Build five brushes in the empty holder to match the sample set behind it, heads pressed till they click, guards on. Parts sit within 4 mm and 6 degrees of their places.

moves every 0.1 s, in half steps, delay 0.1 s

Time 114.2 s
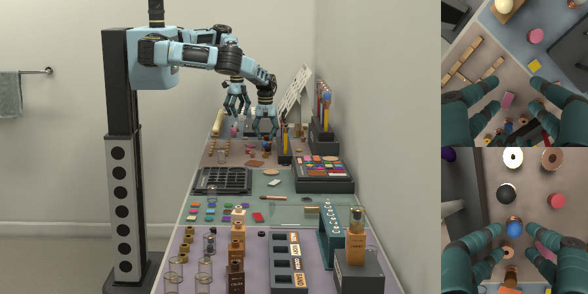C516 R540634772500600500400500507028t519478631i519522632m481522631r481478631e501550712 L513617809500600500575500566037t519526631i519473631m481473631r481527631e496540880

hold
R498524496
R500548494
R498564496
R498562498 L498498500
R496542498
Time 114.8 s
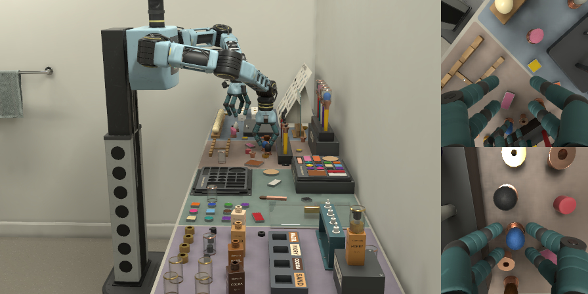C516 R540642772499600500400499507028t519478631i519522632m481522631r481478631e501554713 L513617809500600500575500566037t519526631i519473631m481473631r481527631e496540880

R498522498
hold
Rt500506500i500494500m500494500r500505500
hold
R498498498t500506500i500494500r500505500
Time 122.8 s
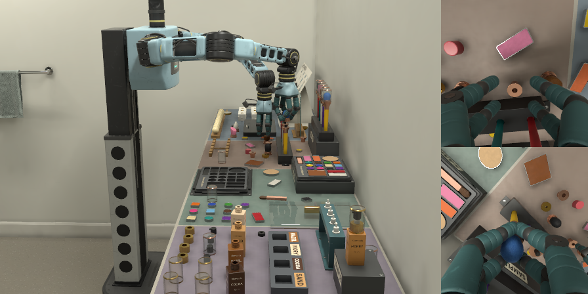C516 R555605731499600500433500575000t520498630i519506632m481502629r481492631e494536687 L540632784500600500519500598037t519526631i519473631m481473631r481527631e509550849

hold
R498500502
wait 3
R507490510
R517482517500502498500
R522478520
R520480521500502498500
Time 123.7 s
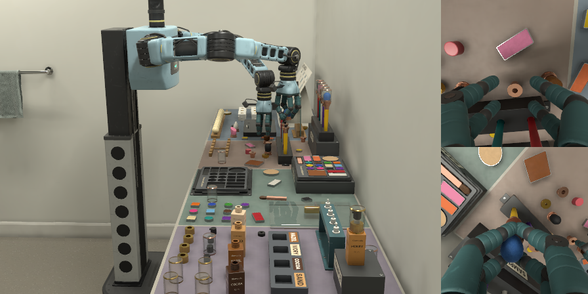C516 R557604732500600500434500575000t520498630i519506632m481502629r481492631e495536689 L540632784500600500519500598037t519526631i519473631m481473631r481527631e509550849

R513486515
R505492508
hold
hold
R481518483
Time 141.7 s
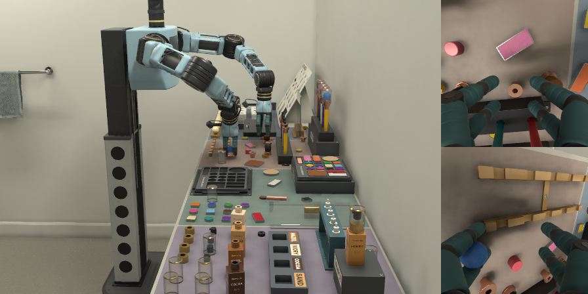C516 R505640758504587550505450586069t519456632i519542632m481541632r481459632e477556668 L540632784500600500519500598037t519526631i519473631m481473631r481527631e509550849

Rt499511499i500489499m500489499r500510499
Ri500493499m500493499
hold
hold
R498500506t499506500i500499500m500499500r500501500
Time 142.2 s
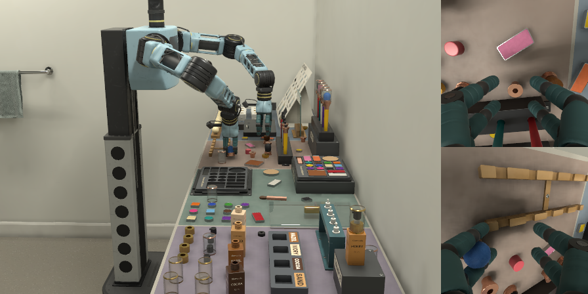C516 R505640758504587550505450587053t519461631i519530631m481530631r481469631e477556668 L540632784500600500519500598037t519526631i519473631m481473631r481527631e509550849

R498504506t499504500i500502500m500503500r500498500
R498506506t500503500i500506500m500506500r500495500
R498506504t500502500i500507500m500507500r500495500
Rt500503500r500495500
Rt499503500r500496500
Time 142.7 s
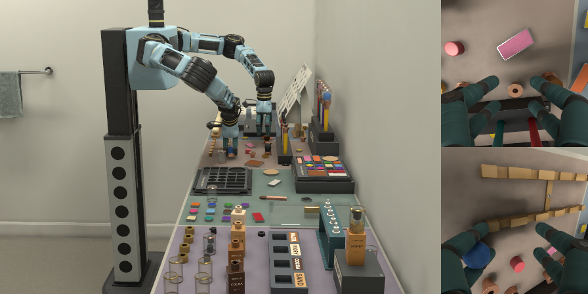C516 R505641758504587549505450587057t519461631i519535631m481534631r481466631e477556669 L540632784500600500519500598037t519526631i519473631m481473631r481527631e509550849

Rt499504500
Rt499501500i500488500m500488500r500511500
Rt499500500
Ri500488500m500488500r500512500
Ri500488500m500488500r500512500
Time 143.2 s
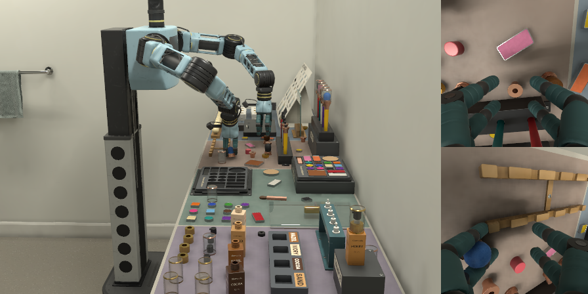C516 R505641758504587550505450587051t519460631i519528631m481527631r481472631e477556669 L540632784500600500519500598037t519526631i519473631m481473631r481527631e509550849

Ri500488500m500488500r500511500
Rt500501500i500492500m500492500
Rt500505500i500499499m500498499r500501499
Rt500508500i500497497m500496497r500503498
Rt500510500i500495497m500495497r500504498
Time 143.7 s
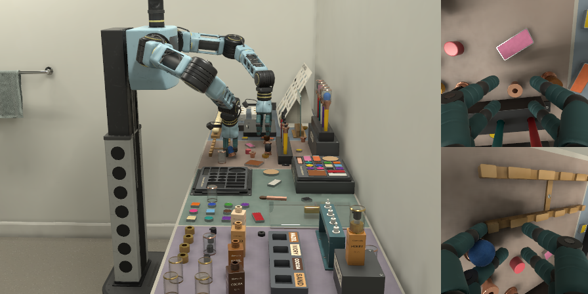C516 R505641758504587550505450587041t519460631i519517630m481516630r481484630e477556669 L540632784500600500519500598037t519526631i519473631m481473631r481527631e509550849

Rr500504498
Ri500497499
Rt500507499m500499499
hold
hold
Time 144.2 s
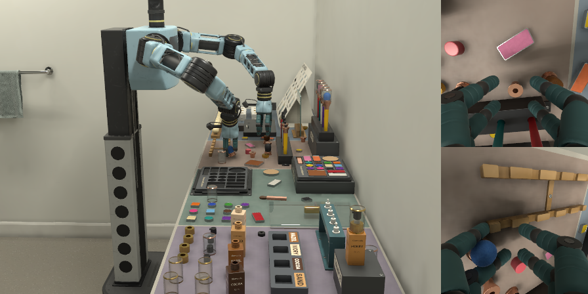C516 R505641757504587550505450587034t519462631i519513628m481511628r481488628e477556668 L540632784500600500519500598037t519526631i519473631m481473631r481527631e509550849

Rr500499500
R498498506
hold
hold
R499498508
R499496510
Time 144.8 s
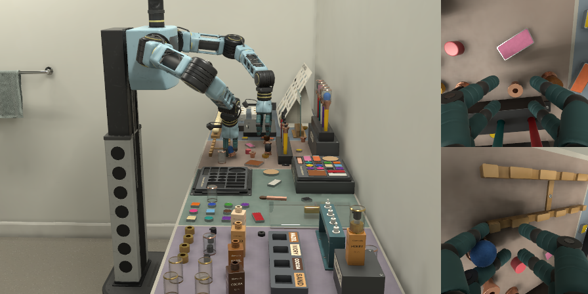C516 R505641757504587550505450587034t519462631i519513628m481511628r481488628e477556669 L540632784500600500519500598037t519526631i519473631m481473631r481527631e509550849

R499496512
R499496514
R499496516
R499496516
R499496518
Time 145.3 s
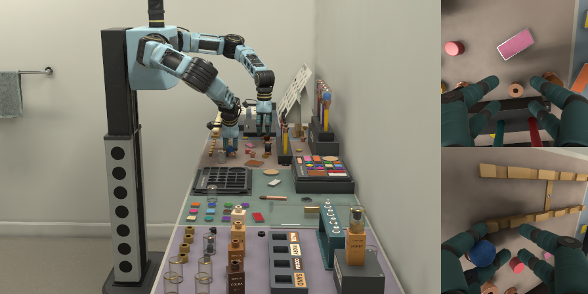C516 R505641758504587549505451587037t519459630i519513628m481511628r481488628e478556669 L540632784500600500519500598037t519526631i519473631m481473631r481527631e509550849

R499496520t500509500i500501500m500502501r500498501
Rt500509500i500503501m500504501r500496501
hold
hold
hold
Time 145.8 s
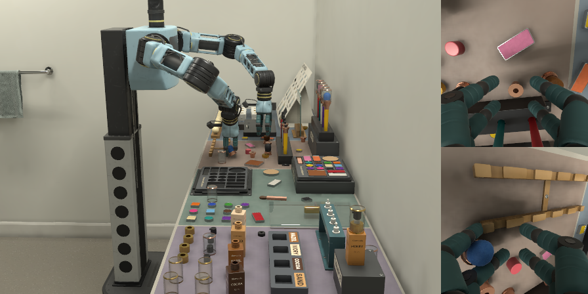C516 R505640759503587549505451587044t519455630i519515629m481514628r481485629e479556670 L540632784500600500519500598037t519526631i519473631m481473631r481527631e509550850

R501500512503502510500
R503502510503502518500
R507504510504502526500
R507504512506502528500
R507504512506502530500
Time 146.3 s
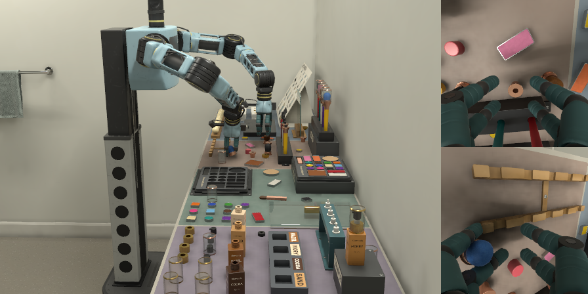C516 R506641759494587549511452587044t519455630i519515629m481515628r481484629e481557672 L540632784500600500519500598037t519526631i519473631m481473631r481527631e509550850

R507504512506502528500e516514521
R505504512504502526500
R505504512503502520500
R501502512503502514500
hold
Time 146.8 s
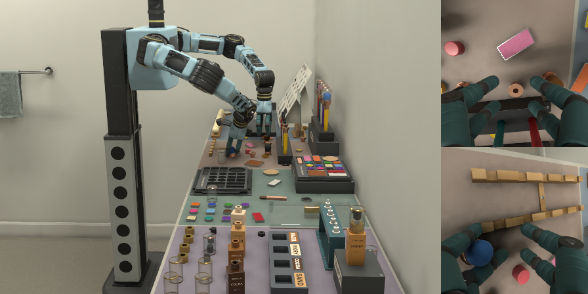C516 R507642759479584550519453586045t519454630i519515629m481515628r481484629e483559675 L540632784500600500519500598037t519526631i519473631m481473631r481527631e509550850

hold
hold
R499498512
hold
R499498514
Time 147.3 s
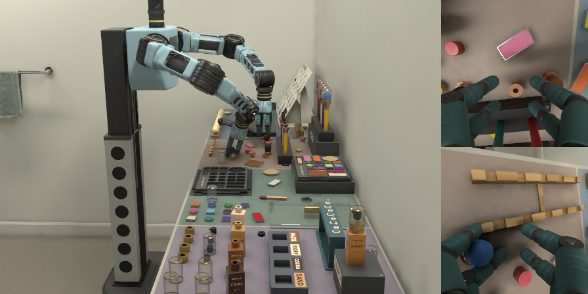C516 R507642759476583551521453586045t519454630i519515629m481515628r481484629e484559676 L540632784500600500519500598037t519526631i519473631m481473631r481527631e509550850

R499498516
R499498518
R499498520
R500498522
R500498522
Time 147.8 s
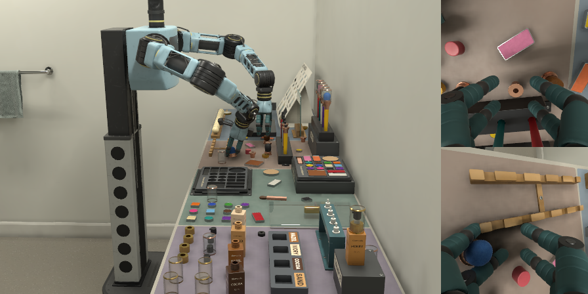C516 R507642760476583550521454586047t519452630i519515629m481515628r481484629e484559676 L540632784500600500519500598037t519526631i519473631m481473631r481527631e509550850

R499498520
hold
hold
R499498518
R500498520
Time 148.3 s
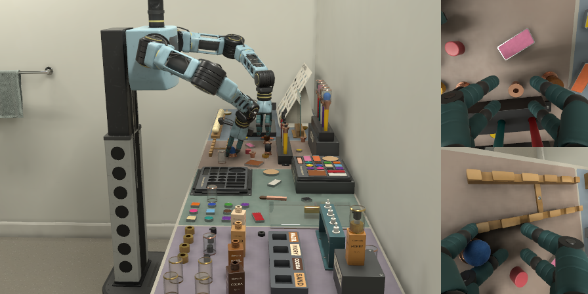C516 R507642761476583550520454586050t519449629i519515629m481515628r481484629e485559677 L540632784500600500519500598037t519526631i519473631m481473631r481527631e509550850

R500498522
R498498522
R498498524
hold
hold
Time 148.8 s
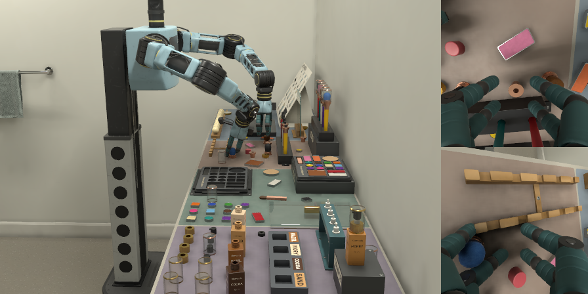C516 R507642762476583550520454587053t519446629i519515629m481515628r481484629e485559678 L540632784500600500519500598037t519526631i519473631m481473631r481527631e509550850

hold
hold
hold
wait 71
R494498521505498488500
R488494523504492476500
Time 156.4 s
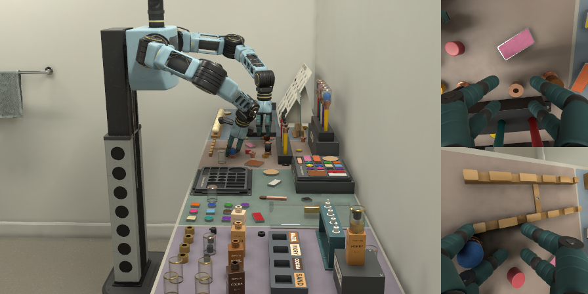C516 R507642762476584549520454587054t519445629i519515629m481515628r481484629e485559678 L540632784500600500519500598037t519526631i519473631m481473631r481527631e509550850

R484492523504486468500
R482492523505484465500
R480492524507486463500e493484486
R480494522507488463500
R481494519507492463500
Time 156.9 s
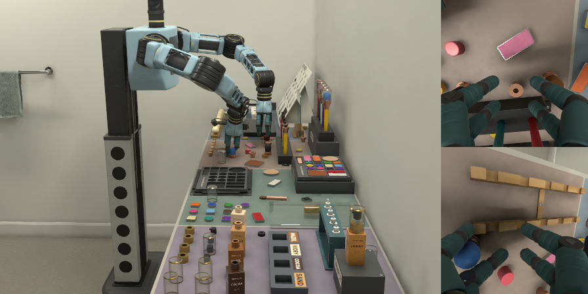C516 R504640763492588547496452588054t519445629i519515629m481515628r481484629e484555675 L540632784500600500519500598037t519526631i519473631m481473631r481527631e509550850

R483494519507496465500
R483494519509500465500
R483496517509500465500
R483496517509500465500
R485496517509500465500
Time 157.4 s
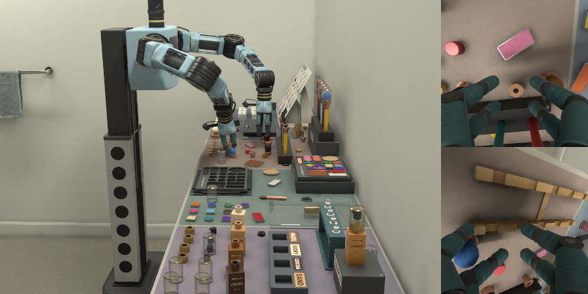C516 R502639763513586548482454587054t519445629i519515629m481515628r481484629e479557670 L540632784500600500519500598037t519526631i519473631m481473631r481527631e509550850

R485496519509500463500
R485496517509500465500
R489490513510502475500
R493484509
R496476502508500495500
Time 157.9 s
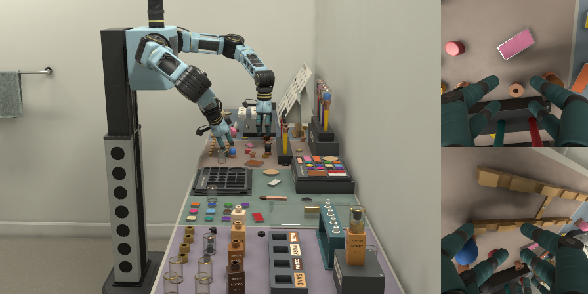C516 R500638762531581550473457586053t519445629i519515629m481515628r481484629e472563666 L540632784500600500519500598037t519526631i519473631m481473631r481527631e509550850

R496468498
R495460490
R495456482
R496454472t500508500i500496500m500495500r500505500
R496456470t500504500i500500502m500501502r500499502
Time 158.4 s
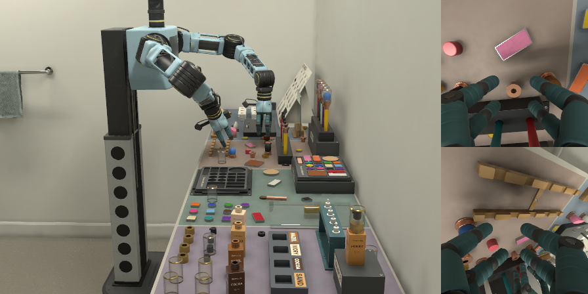C516 R499631760531580552472455585033t519466630i519515629m481515628r481484629e468559663 L540632785500600500519500598037t519526631i519473631m481473631r481527631e509550850

R497470480t500504500i500500502m500500502r500500502
Rt500504501i500499502m500500502r500500502
Rt500504501i500497501m500498501r500502501
Rt500504501i500496501m500497501r500504501
Rt500505500i500495500m500496500r500504500
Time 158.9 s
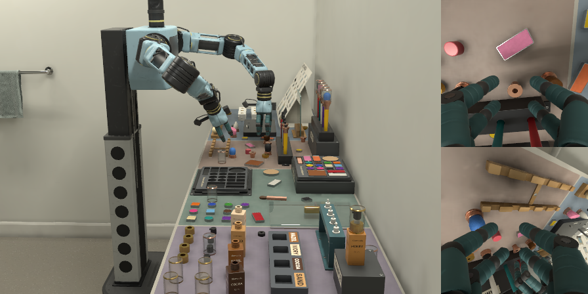C516 R499626757531579553472455585024t519473631i519513631m481514631r481486631e464554659 L540632784500600500519500598037t519526631i519473631m481473631r481527631e509550849

Rt500506500i500494500m500496500r500505500
Rt500506500i500494500m500495500r500505500
Rt500506500i500495500m500496500r500505500
Rt500506500m500496500r500505500
Rt500506500m500496500r500505500
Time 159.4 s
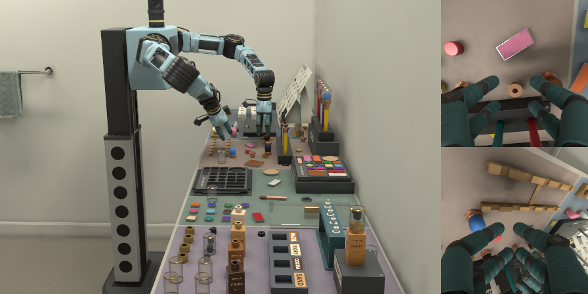C516 R499626757531579553472455585007t519482631i519505631m481508631r481492631e464554659 L540632784500600500519500598037t519526631i519473631m481473631r481527631e509550849

Rt500506500
Rt500506500
Rt499500500i500509500m500507500r500493500
R502498500494494504500t500495500i500513500m500510499r500489499
R506496498487486509500
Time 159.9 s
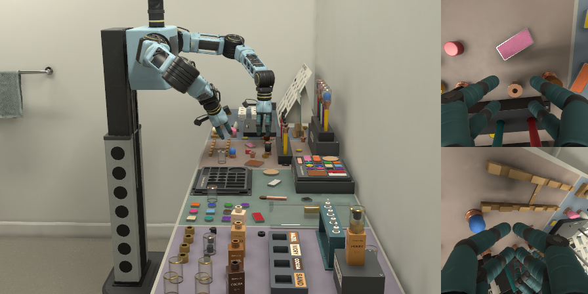C516 R499626756530580552472455585008t518486631i519510631m481511632r481489632e464554659 L540632784500600500519500598037t519526631i519473631m481473631r481527631e509550849

R510496495481478513500
R514496495477472514500m500503500
R514496495473470514500
R512496495473468514500
R510496493471468512500
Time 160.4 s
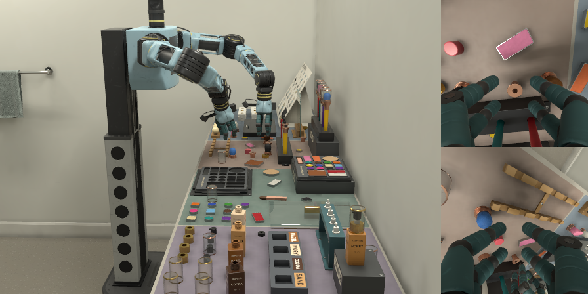C516 R502626755514589544461465585019t519482631i519517631m481517631r481483631e472548663 L540632784500600500519500598037t519526631i519473631m481473631r481527631e509550849

R508498493471468510500
R508498493470470506500
R507500491470470504500
R507504491470470502500
R505508490470468500500e542484549
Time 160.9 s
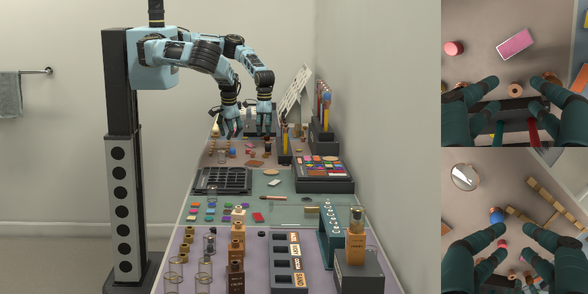C516 R503626753500597525443480580019t519482631i519518631m481517631r481483631e482543671 L540632784500600500519500598037t519526631i519473631m481473631r481527631e509550849

R505516490470468498500e540486547
R505524490472468496500e538490549
R505534492476472496500
R506536494480476496500
R504528496486484495500
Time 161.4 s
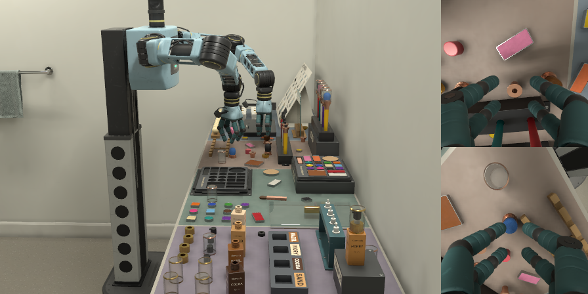C516 R505631750499600504426496567019t519482631i519518631m481517631r481483631e490540681 L540632784500600500519500598037t519526631i519473631m481473631r481527631e509550849

R500514498
hold
hold
hold
hold
R500524502
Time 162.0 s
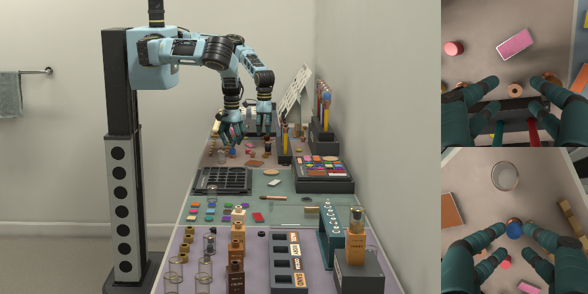C516 R506634749500600500422500563019t519482631i519518631m481517631r481483631e492541684 L540632784500600500519500598037t519526631i519473631m481473631r481527631e509550849

R500550502502500500500
R498566502
R498564500
R498542500500500500500
hold
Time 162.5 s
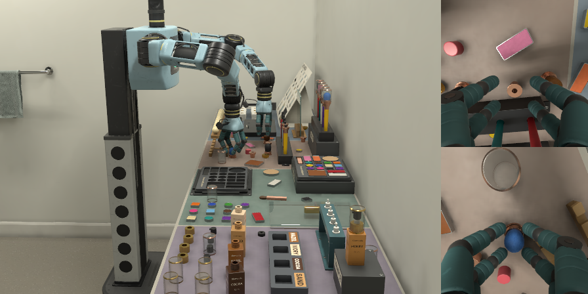C516 R506643750500600500422500563019t519482631i519518631m481517631r481483631e493547686 L540632784500600500519500598037t519526631i519473631m481473631r481527631e509550849

R498506500
Rt500506500i500494500m500495500r500505500
hold
Rt500506500m500495500r500505500
Rt500506500i500494500m500495500r500505500
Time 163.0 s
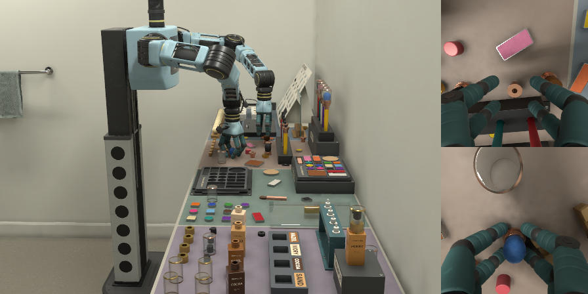C516 R506646749500600500422500563012t519486631i519514631m481514631r481485631e494549687 L540632784500600500519500598037t519526631i519473631m481473631r481527631e509550849

Rt500506500i500494500m500495500r500505500
Rt500506500i500494500m500495500r500505500
Rt500505500i500494500m500495500r500505500
Rm500495500r500500499
R498500500t500505498i500493497m500494498r500506498
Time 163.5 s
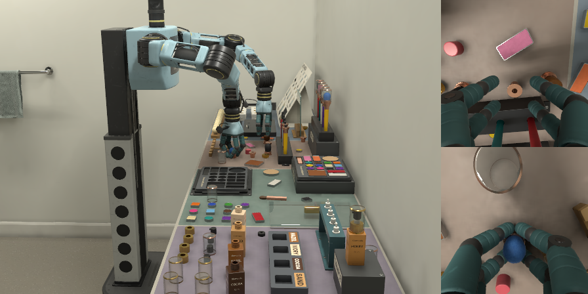C516 R506646749500600500422500563000t519493632i519508632m481509632r481491632e494548687 L540632784500600500519500598037t519526631i519473631m481473631r481527631e509550849

Rt500509496i500487494m500489495r500512495
Rt500510495i500485493m500487494r500515494
hold
hold
R498476500
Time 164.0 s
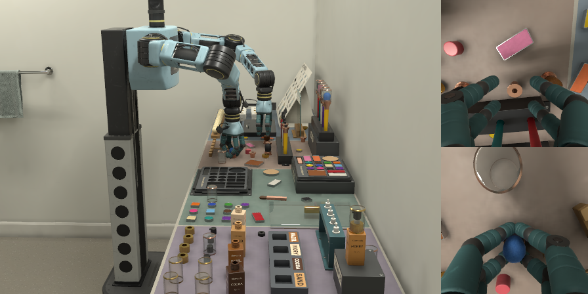C516 R506646749500600500422500563000t519495631i519507632m481506631r481493631e494549687 L540632784500600500519500598037t519526631i519473631m481473631r481527631e509550849

R504454500
R520436495500504500500t499507497i500488495m500491496r500510496
R539430487500506500500t499508496i500487494m500490495r500511495e493458482
R559424482500508500500i500486493m500489494r500512494e491456483 Le502498496
R574418474500506500500e489456485
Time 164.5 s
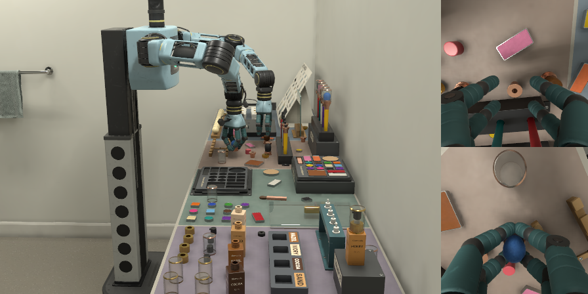C516 R509637749500600500424500565000t519495631i519507632m481506631r481493631e492543684 L540632784500600500519500598037t519526631i519473631m481473631r481527631e509550849

R584416474500506500500
R588414471500508500500m500489495
R590416473500508500500r500512495
R590420473498508500500
R594424473498508502500
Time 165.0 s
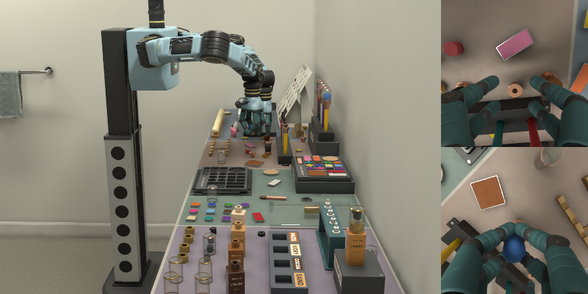C516 R529617742500600501428499569000t519495631i519507632m481506631r481493631e490534682 L540632784500600500519500598037t519526631i519473631m481473631r481527631e509550849

R598428473498508502500e516478531
R602436474500510500500
R604446474500510498500
R597466477500510496500
R581482482
